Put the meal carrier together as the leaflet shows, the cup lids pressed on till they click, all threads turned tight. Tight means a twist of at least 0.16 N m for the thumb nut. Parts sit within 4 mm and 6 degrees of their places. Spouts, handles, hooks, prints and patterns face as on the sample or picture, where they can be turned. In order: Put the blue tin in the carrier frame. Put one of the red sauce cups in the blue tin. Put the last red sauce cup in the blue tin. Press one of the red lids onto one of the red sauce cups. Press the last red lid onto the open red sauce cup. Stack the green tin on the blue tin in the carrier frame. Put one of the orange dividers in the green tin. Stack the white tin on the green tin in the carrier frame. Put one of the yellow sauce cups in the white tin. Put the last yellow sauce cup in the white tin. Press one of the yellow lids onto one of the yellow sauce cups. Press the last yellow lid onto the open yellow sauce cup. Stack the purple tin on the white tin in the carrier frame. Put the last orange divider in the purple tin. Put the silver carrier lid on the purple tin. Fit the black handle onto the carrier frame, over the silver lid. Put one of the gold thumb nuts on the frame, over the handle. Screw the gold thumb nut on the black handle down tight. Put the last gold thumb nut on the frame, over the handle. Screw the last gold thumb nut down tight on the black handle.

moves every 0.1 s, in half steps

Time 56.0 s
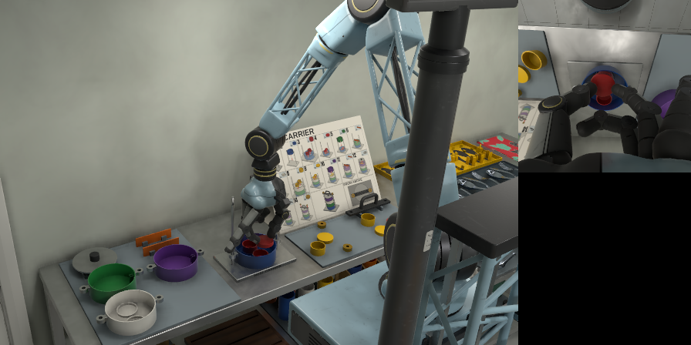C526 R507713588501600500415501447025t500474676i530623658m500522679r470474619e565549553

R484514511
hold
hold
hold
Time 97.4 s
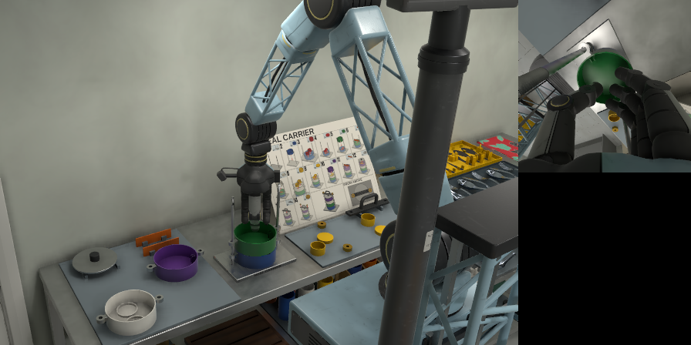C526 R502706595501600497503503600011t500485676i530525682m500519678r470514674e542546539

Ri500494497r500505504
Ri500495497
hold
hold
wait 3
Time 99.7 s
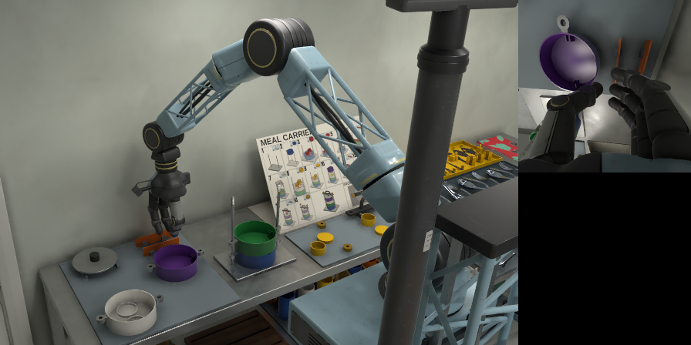C526 R441716599504600495446507584010t500485676i530519678m500519678r470519678e513574551

R458518491
R479522495500500502500
R496516499
hold
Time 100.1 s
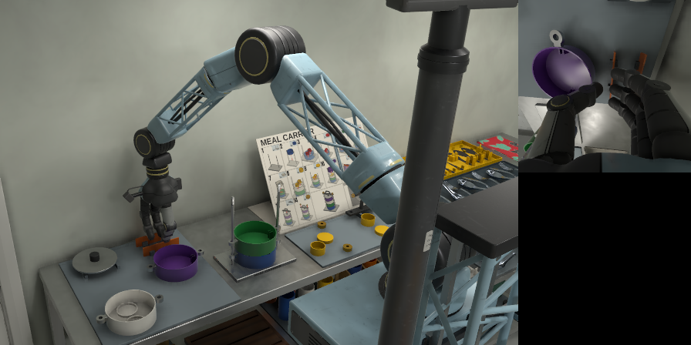C526 R437720598504600495446507584010t500485676i530519678m500519678r470519678e509579551

R500500500
R500500500
hold
hold
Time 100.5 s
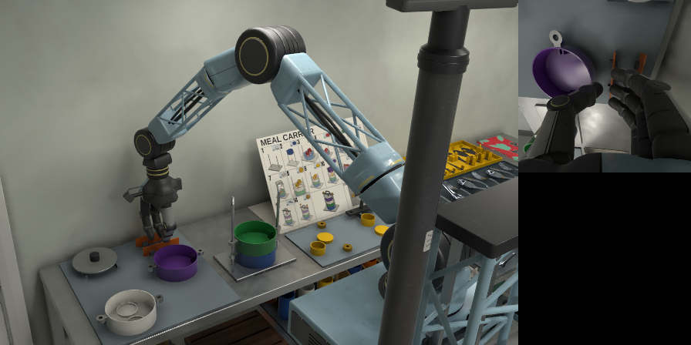C526 R437720598504600495446506584010t500485676i530519678m500519678r470519678e509578551

hold
R497508505
R493518509
R492532513
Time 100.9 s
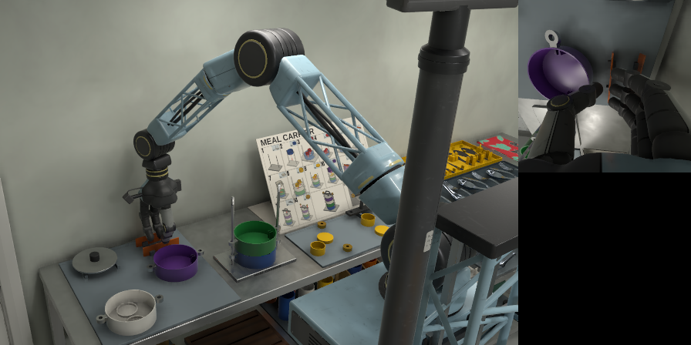C526 R436722599504600495446506584010t500485676i530519678m500519678r470519678e508580551

R492538513
R495534509
R498526502
hold
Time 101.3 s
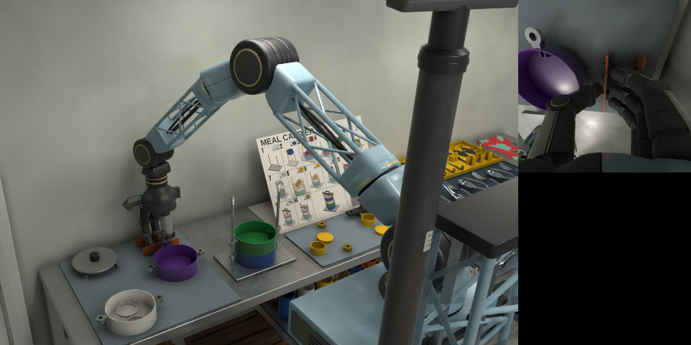C526 R435729601504600495446506584010t500485676i530519678m500519678r470519678e506585554

R500504500
hold
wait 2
Rt500506498i500494500m500494500r500494500
hold
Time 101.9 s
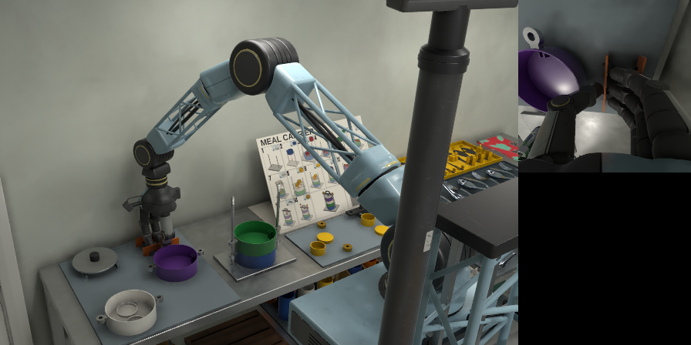C526 R435729601503600495446506584005t500487675i530516678m500516678r470516678e506586554

hold
Rt500503499
Rt500505498i500497499r500498499
Rt500506497i500496499m500498500r500496499
Rt500508496i500495498m500497499r500495499
Rt500509495i500495498m500496499
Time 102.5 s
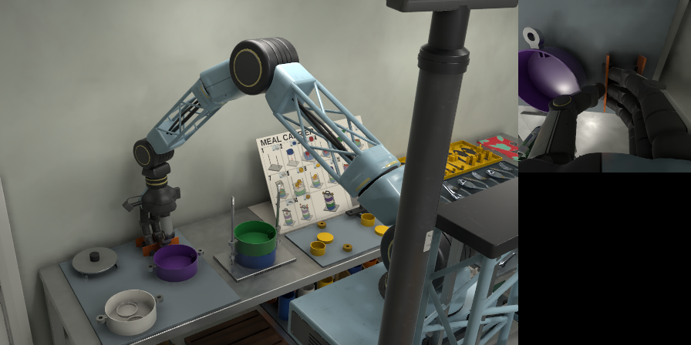C526 R435729601503600495446506584000t500490674i530513678m500513678r470513678e506585554

Rt500509495i500495498m500496498r500495498
Rt500510495i500495498m500496498
hold
hold
R502484500
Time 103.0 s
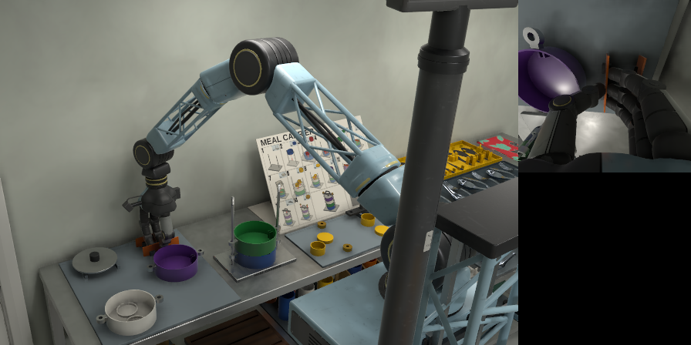C526 R435729601503600495446506584000t500491674i530513678m500513678r470513678e506585554

R506468501
R521460505e529472503
R542468507e536468506
R561476514
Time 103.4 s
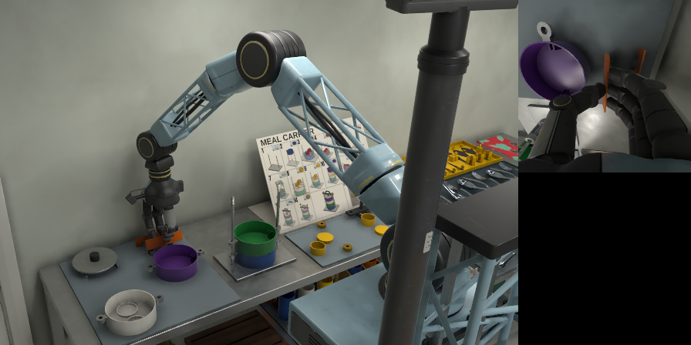C526 R439723602503600495446506584000t500491674i530513678m500513678r470513678e510580554

R571480514
R579480511500500500500
R585476510502500502500
R590466507507500505500
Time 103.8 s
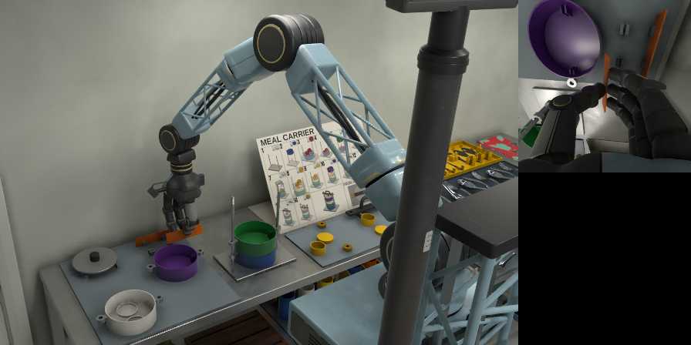C526 R454718604503600496446505584000t500491674i530513678m500513678r470513678e520571554

R594456502509498507500
R597452500511498506500
R597452498511500506500
R597454496511500506500
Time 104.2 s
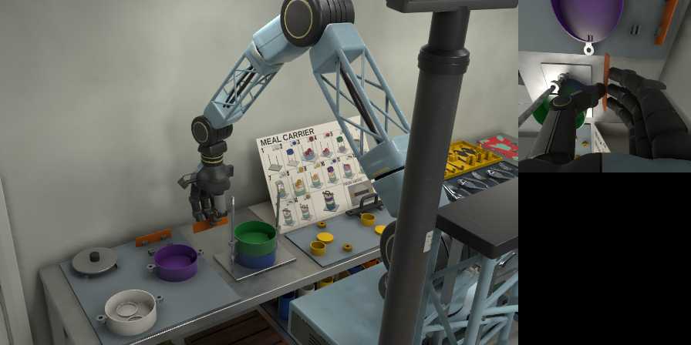C526 R473710605497600503445496583000t500491674i530513678m500513678r470513678e533557548

R596458494509500507500
R588472483507500505500
R581486474
R569500466
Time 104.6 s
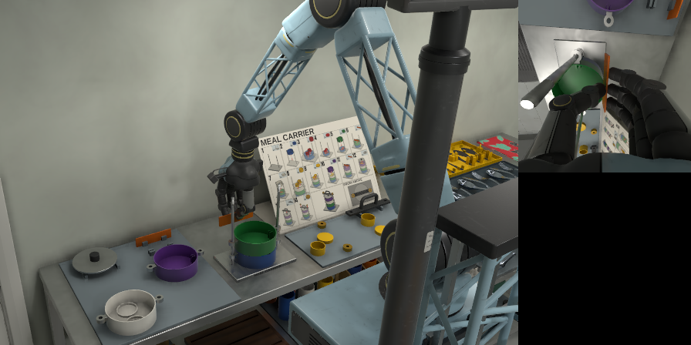C526 R491703602493599509445489583000t500491674i530513678m500513678r470513678e546546541

R563504463
R549506467
R536506476
R518504489
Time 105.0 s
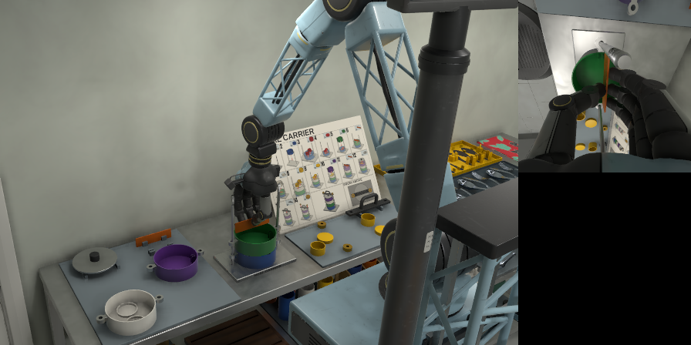C526 R502704596494599509445489583000t500491674i530513678m500513678r470513678e550542538

R508502497
hold
hold
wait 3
R502510500507500503500
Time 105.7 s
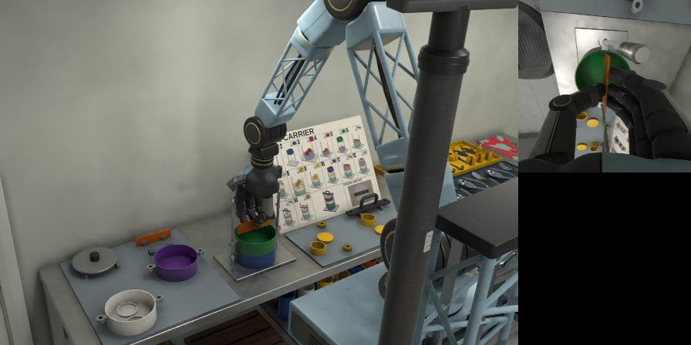C526 R503705595494599509445490583000t500491674i530513678m500513678r470513678e551542538

R504518499511500506500
R504524497509500507500
R504522497
R502516500
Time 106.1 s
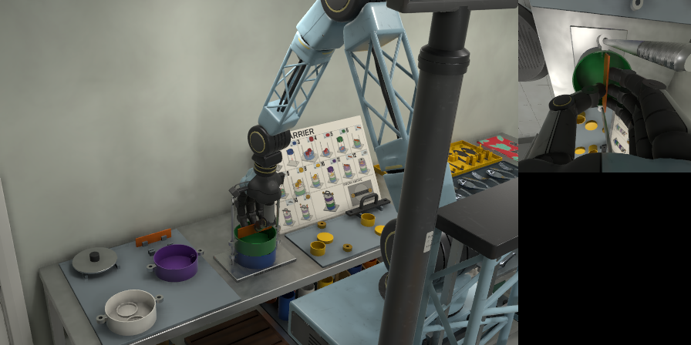C526 R503709595491599514446483582000t500491674i530513678m500513678r470513678e549543538

hold
hold
hold
hold
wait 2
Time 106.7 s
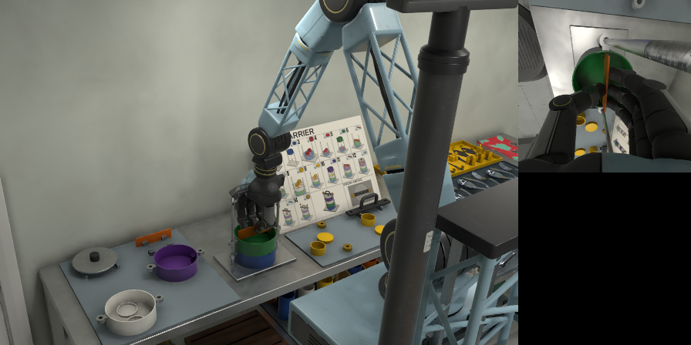C526 R503710595491599514446483582000t500491674i530513678m500513678r470513678e549543538

R500502500494498501500
R500502500488498502500
R502504502490498502500
R500504502
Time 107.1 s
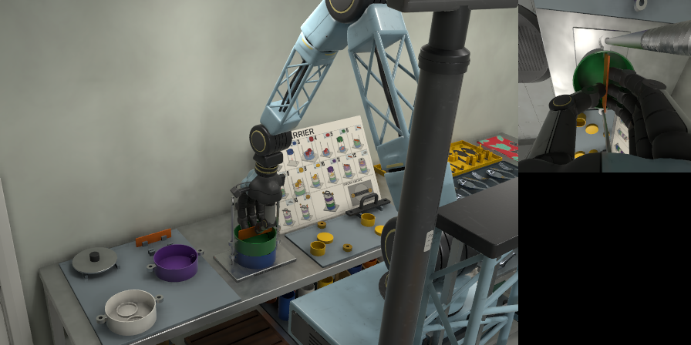C526 R504710595490599508445487582000t500491674i530513678m500513678r470513678e552545542

R498504498
R500504500
R500506500
R500506500
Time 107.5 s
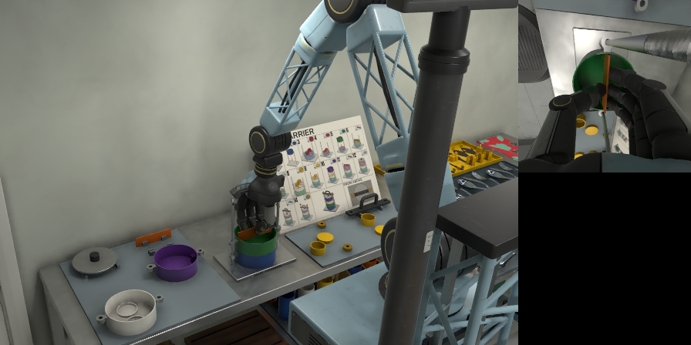C526 R503711595490599509445487582000t500492673i530513678m500513678r470513678e552545543

hold
hold
R502498500
R502492500
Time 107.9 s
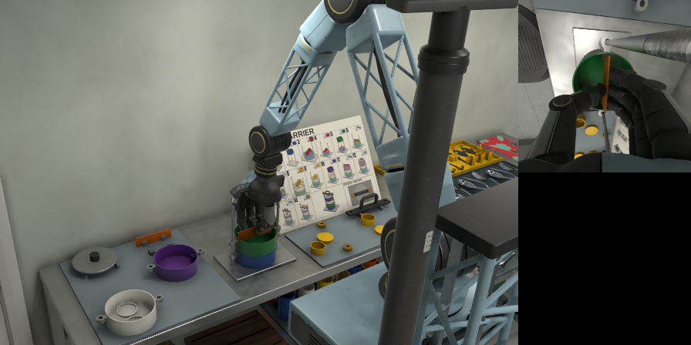C526 R503711595490599509445487582000t500492673i530513678m500513678r470513678e552545543

R502490500499500504500
R500492500499502506500
R502496500
hold
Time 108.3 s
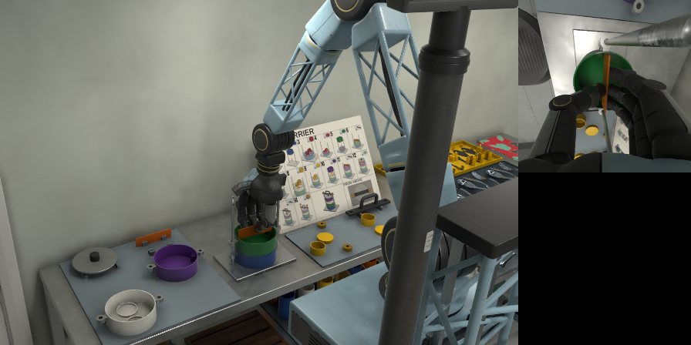C526 R503709595487599508446486583000t500492673i530513678m500513678r470513678e555544543

hold
hold
hold
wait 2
R500504500508500501500
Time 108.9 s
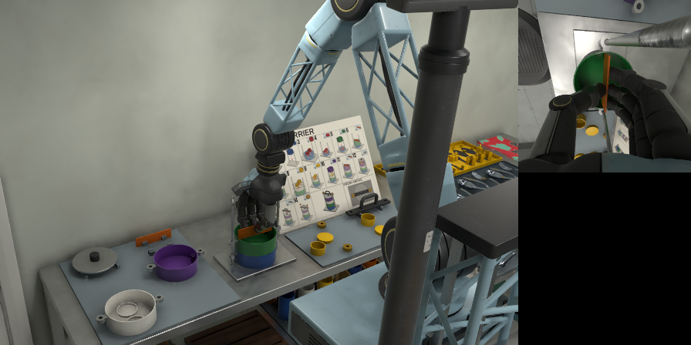C526 R503709595487599508446486583000t500492673i530513678m500513678r470513678e555544543

R502506498516500501500
R499506496514500502500
R500504498
R502506502
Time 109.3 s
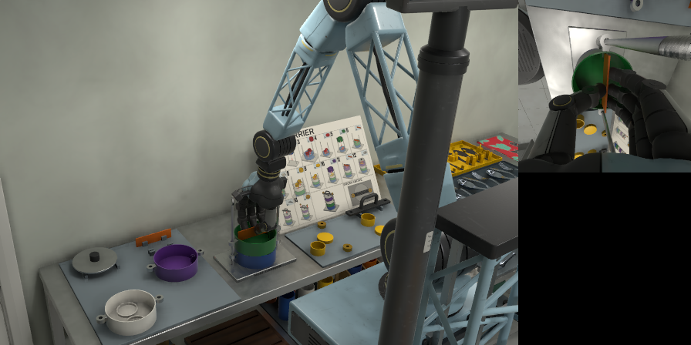C526 R504711595486598516446479582000t500492673i530513678m500513678r470513678e551543539

R500506500
R500504498
R500504500
hold
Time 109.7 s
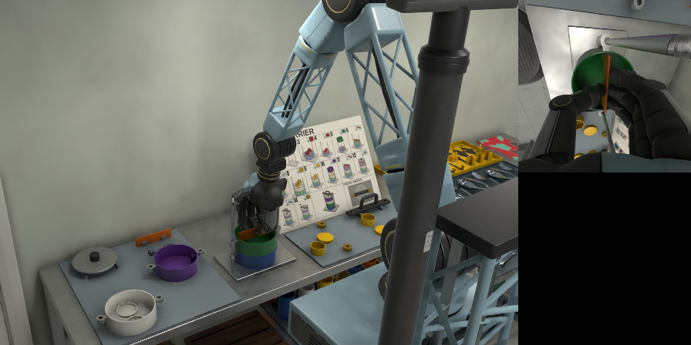C526 R504712595486598516446479582000t500492673i530513678m500513678r470513678e550544540

R500502500
hold
hold
R500510500
R500518500
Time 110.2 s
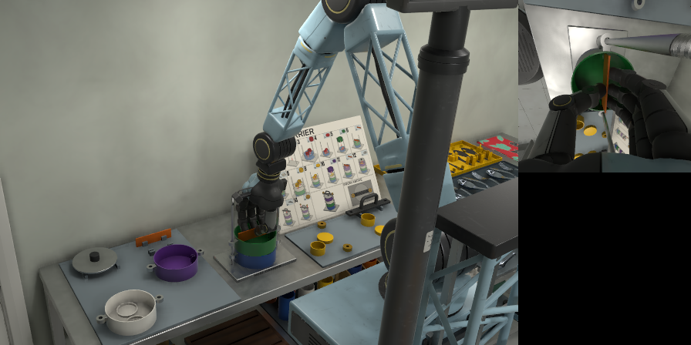C526 R504712595486598516446479582000t500492673i530513678m500513678r470513678e550544540

R500522500
R500518500
R502514500
R502510500
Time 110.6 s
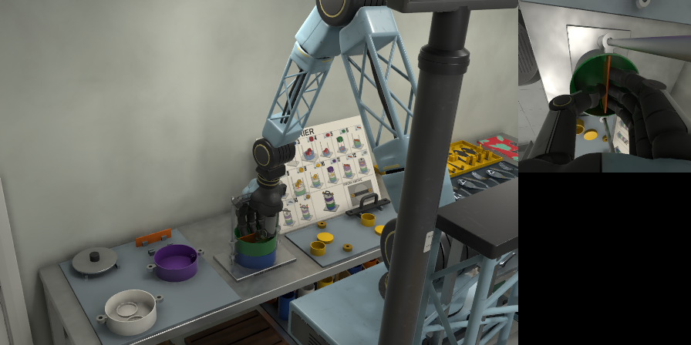C526 R503716595486598516446479582000t500492673i530513678m500513678r470513678e548546543

R500506500
hold
R500500500
hold
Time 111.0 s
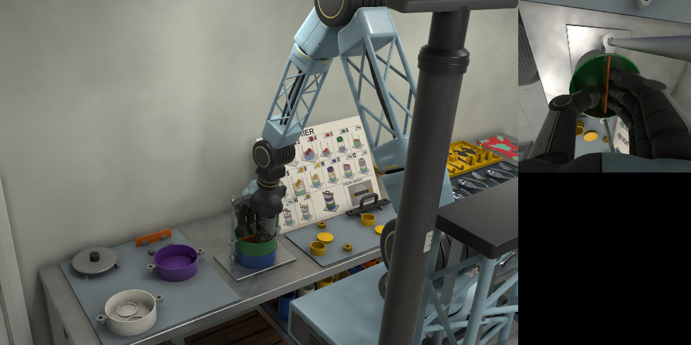C526 R503717595486598516446479582000t500492673i530513678m500513678r470513678e547547543

hold
Rt500489502i500510500m500510500r500510500
Rt500484502i500509499m500509499r500509499
Rt500481502i500508499m500508499r500508499
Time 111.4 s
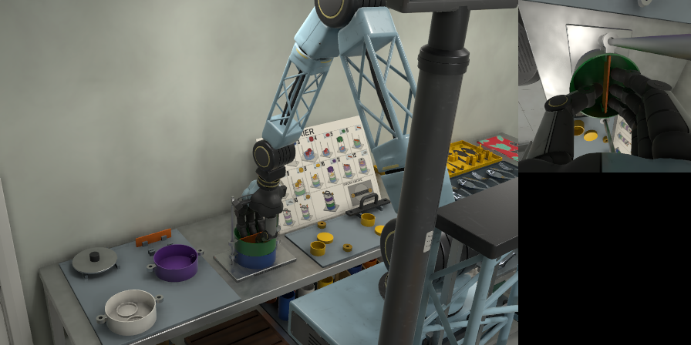C526 R504717595486598516446479582015t500482675i530520677m500520677r470520677e547547543

Rt500494501m500503500
Rt500502501i500500501m500500501r500500501
Rt500509501i500498501m500498501r500498501
Rt500514500
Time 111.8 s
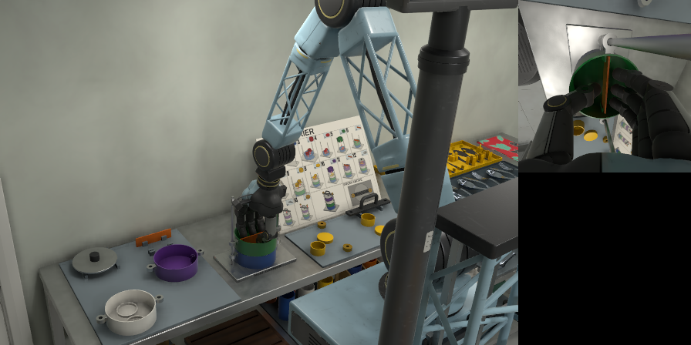C526 R504717595486598516446479582014t500483676i530521678m500521678r470521678e548547543

Rt500508500
Rt500499500
Rt500495500
Rt500494500
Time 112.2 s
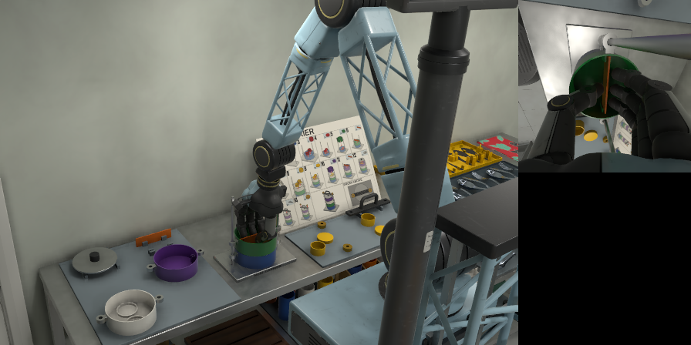C526 R504717595486598516446479582011t500486676i530520678m500520678r470520678e548547543

Rt500497500r500501500
hold
R500490500m500501500
R500474498
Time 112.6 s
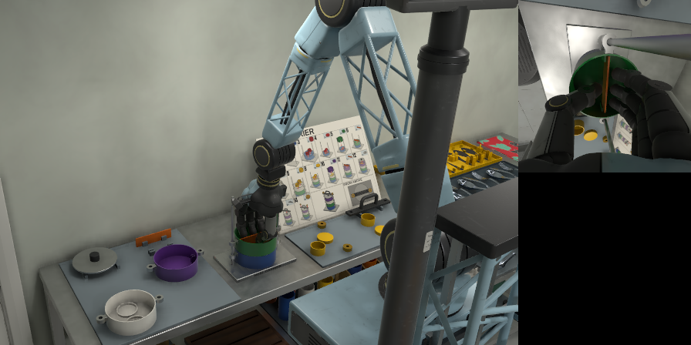C526 R503716595486598516446479582013t500484676i530520678m500520678r470521678e548547543

R504456487
R509448468
R510444450
R512448437
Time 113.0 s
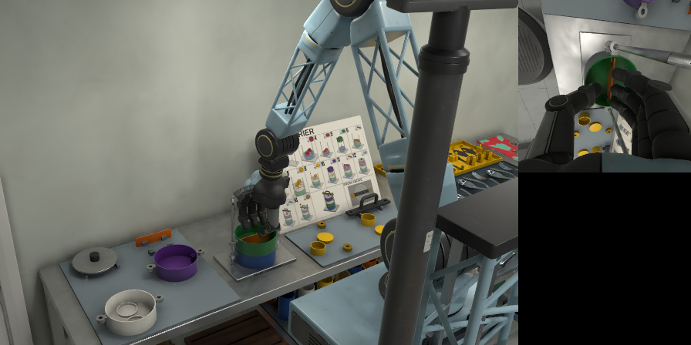C526 R505706588486598516446479582014t500484676i530520678m500521678r470521678e553540534

R507452432
R498458429
R478468429498496498500
R454482431493490495500
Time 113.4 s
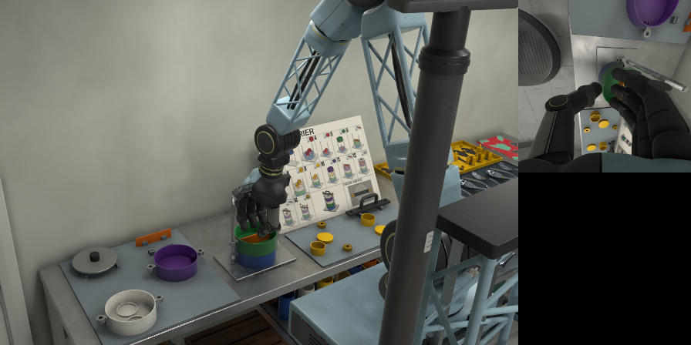C526 R503698573486598516445479581014t500484676i530520678m500521678r470521678e556533520

R431498439490486491500
R412514446490484491500
R403522452490484491500
R401524452490484491500
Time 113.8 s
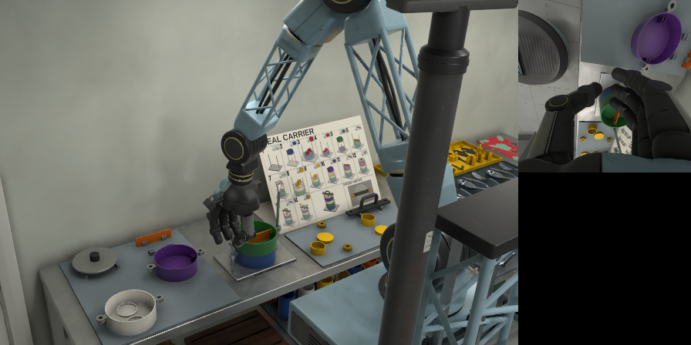C526 R486700562491599508435488575014t500484676i530520678m500521678r470521678e546535519

R401522454492484491500e437532521
R401522452492482491500e434534519
R401522452492484491500e434536517
R402522450492484491500e431538512
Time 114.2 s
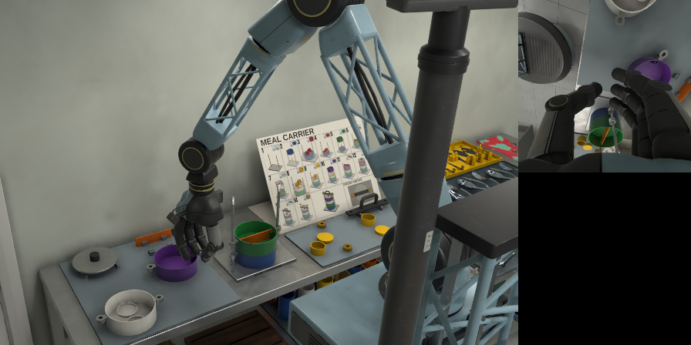C526 R466705552498600502427497568014t500484676i530520678m500521678r470521678e532542523

R404520447495486495500e432538503
R406518445497492496500
R407518443i500501500
R407518441
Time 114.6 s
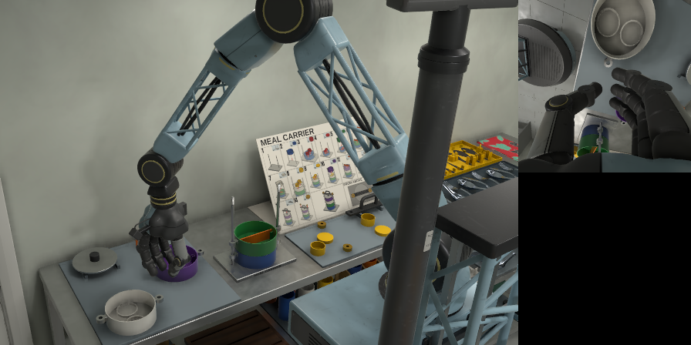C526 R447709541501600500423500564014t500484676i530520678m500521678r470521678e518549521

R413516442
R420512445
R432510455
R448510466
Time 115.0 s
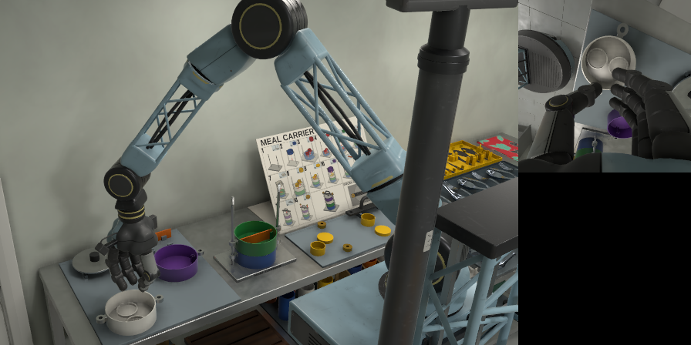C526 R432711531501600500423500564014t500484676i530521678m500521678r470521678e508555517

R466514477
R484520487
R493520493
hold
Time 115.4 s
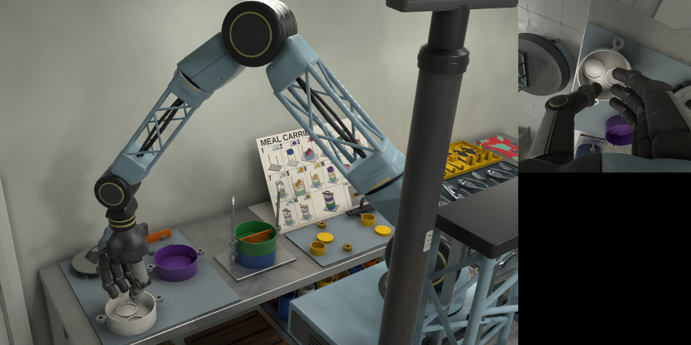C526 R428715528500600500423500564014t500484676i530521678m500521678r470521678e503559515

R500502500
hold
hold
Rt500488500i500511500m500512500r500490500
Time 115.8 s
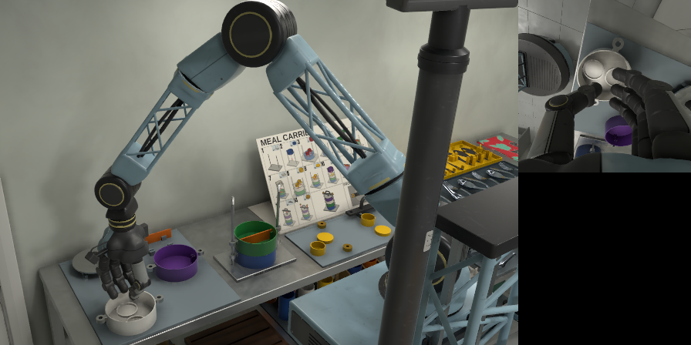C526 R428715528500600500423500564015t500483676i530521678m500521678r470521678e503559515

Rt500478502i500516502m500516502r500482493
Rt500470504i500519503m500519503r500482492
Rt500470502i500519502m500519502r500483491
Rt500469500i500520501m500520501r500484490
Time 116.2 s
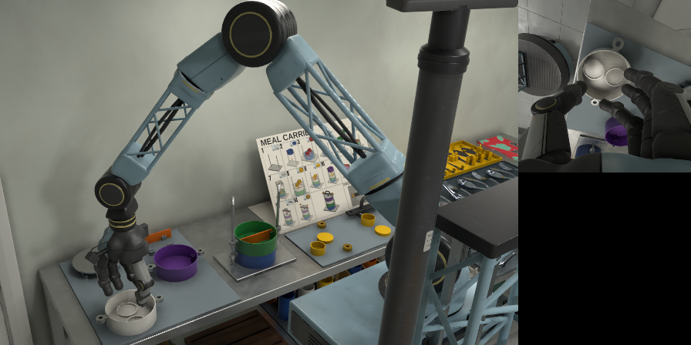C526 R428715528500600500423500564069t500452679i530544681m500544681r470499669e503559516

Rt500471498i500520500m500520500r500484490
Rt500477498i500520499m500520499r500485489
Rt500483498i500520498m500520498r500487489
Rt500487498i500517497m500518497r500491490
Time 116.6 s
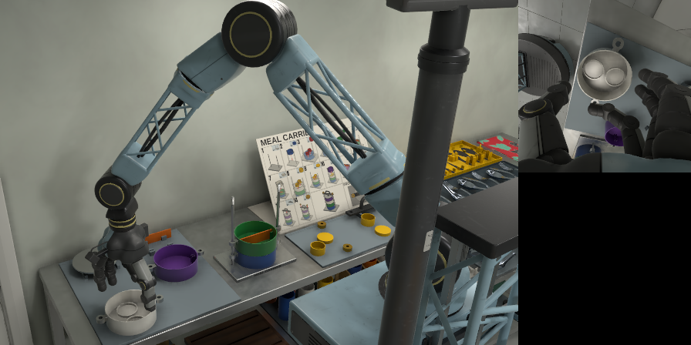C526 R428715528500600500423500564121t500425677i530569680m500570680r470480656e503559516

Rt500489499i500513498m500514498r500494492
Rt500490499i500509499r500496493
Rt500493499i500507500r500497494
Ri500506499r500498494
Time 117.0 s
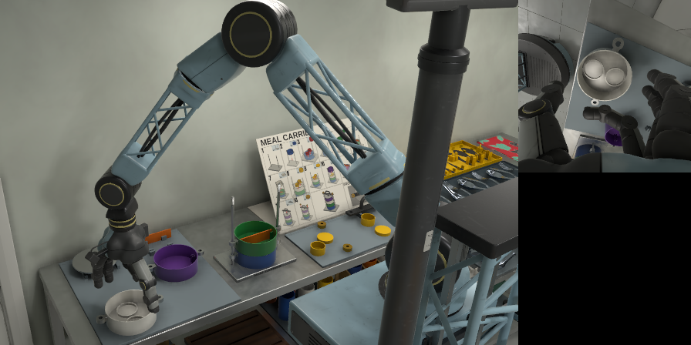C526 R428715528500600500423500564142t500414676i530582679m500580678r470475647e503559516

Rr500499494
Ri500502500r500499495
Ri500501500r500499494
Rr500499494
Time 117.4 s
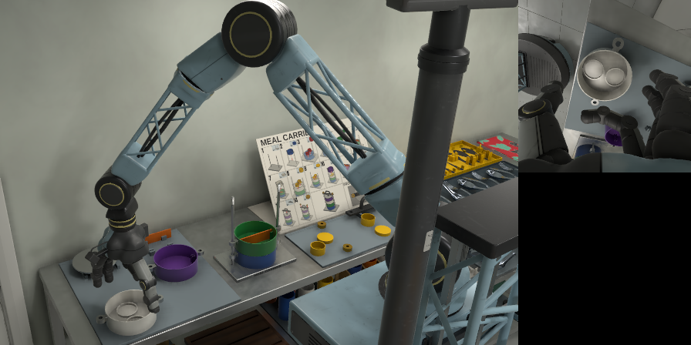C526 R428715528500600500423500564143t500414676i530585678m500580678r470474639e503559516

Rr500500494
Rr500500494
Rr500500494
Rr500500494
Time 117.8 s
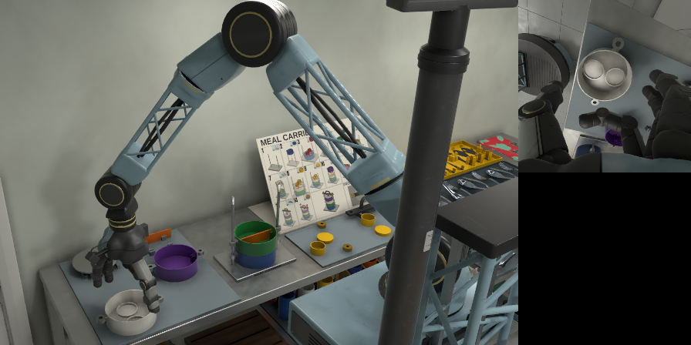C526 R428715528500600500423500564143t500414676i530585678m500580678r470473631e503559516

Rr500500494
Rr500500494
Rr500501494
Rr500501494
